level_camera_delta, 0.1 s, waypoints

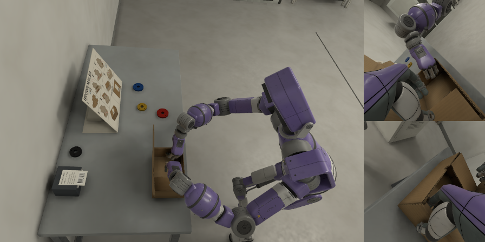R 76 1237 797, -41 89 22, 10 28 -95, 4, tips 18 38 123, 23 57 123, 4 56 123, -12 54 120. L 76 1144 611, -17 98 12, 5 13 -99, 33, tips 15 -23 124, 21 -71 125, 5 -71 125, -12 -71 121. Base. Camera 2054, 8 77 63, 99 -11 0

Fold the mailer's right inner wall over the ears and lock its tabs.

R499508502501499500496t501535480i497483492m500494498r500499500 L484500558519500496504t500502500i500498500m500498500r500498500 B500500500
